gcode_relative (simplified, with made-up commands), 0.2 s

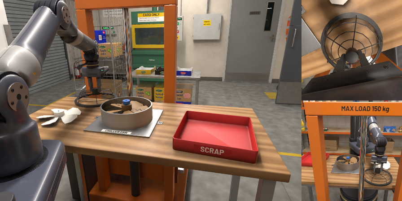R 662 -174 78, 0 -1 -100, 53 85 -1, 39. Base. Camera -437 -262 373, 93 -18 -33, -20 -98 -2

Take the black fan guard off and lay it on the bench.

G91 G1 X-0.1 Y0.0 Z-13.4 A0.0 B0.0 C0.0 S0.0
